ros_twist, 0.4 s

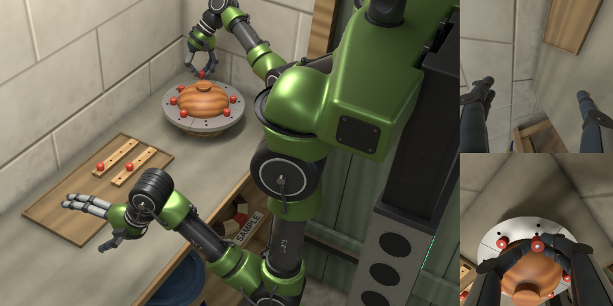R 672 -433 133, 0 0 -100, -61 -79 0, 14, tips 0 -16 144, 12 15 146, -12 16 146. L 510 306 180, 87 18 -46, -45 -9 -89, 126, tips 0 75 145, 12 -74 147, -12 -74 147. Base. Camera -177 935 1180, 35 -67 -65, -86 -50 4

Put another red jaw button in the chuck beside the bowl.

right_twist: {linear: {x: -0.002, y: 0.003, z: -0.013}, angular: {x: 0.00, y: 0.00, z: 0.00}}
right_gripper: {position: 0.000}
right_thumb: {thumb_x: 0.000, thumb_y: 0.000, thumb_z: 0.000}
right_index: {index_x: 0.000, index_y: 0.000, index_z: 0.000}
right_middle: {middle_x: 0.000, middle_y: 0.000, middle_z: 0.000}
left_twist: {linear: {x: 0.000, y: 0.000, z: 0.000}, angular: {x: 0.00, y: 0.00, z: 0.00}}
left_gripper: {position: 0.126}
left_thumb: {thumb_x: 0.000, thumb_y: 0.000, thumb_z: 0.000}
left_index: {index_x: 0.000, index_y: 0.000, index_z: 0.000}
left_middle: {middle_x: 0.000, middle_y: 0.000, middle_z: 0.000}
cmd_vel: {linear: {x: 0.000, y: 0.000}, angular: {z: 0.000}}
